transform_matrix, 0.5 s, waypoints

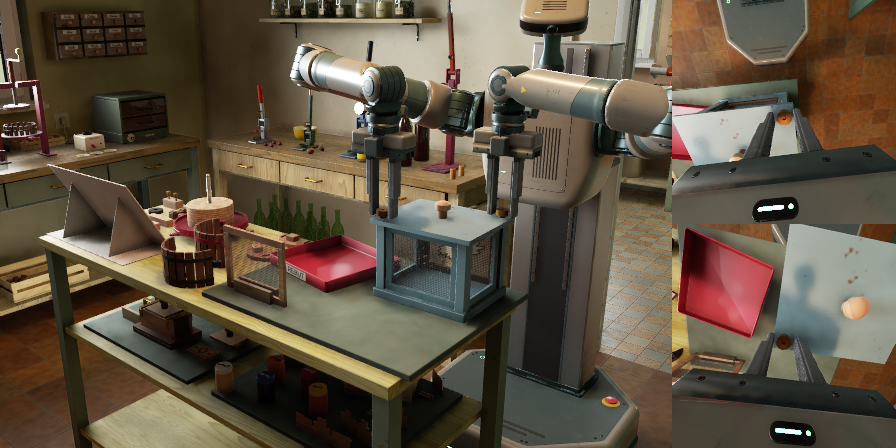R 575 -116 206, -1 0 -100, -3 100 0, 36. L 420 77 206, 0 0 -100, -4 100 0, 36. Base. Camera 1662 681 611, -72 -62 -31, -65 76 -1
right matrix: -1.000 -0.029 -0.005 0.575 -0.029 1.000 0.003 -0.116 0.005 0.003 -1.000 0.206; gripper: 0.036
left matrix: -0.999 -0.044 0.001 0.420 -0.044 0.999 0.001 0.077 -0.001 0.000 -1.000 0.206; gripper: 0.036
base: 0.000 0.000 0.000

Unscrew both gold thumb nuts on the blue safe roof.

right matrix: -0.406 0.914 -0.002 0.575 0.914 0.406 0.002 -0.116 0.003 0.000 -1.000 0.207
left matrix: -0.393 0.919 -0.001 0.420 0.919 0.393 0.000 0.077 0.000 -0.001 -1.000 0.206
base: 0.000 0.000 0.001
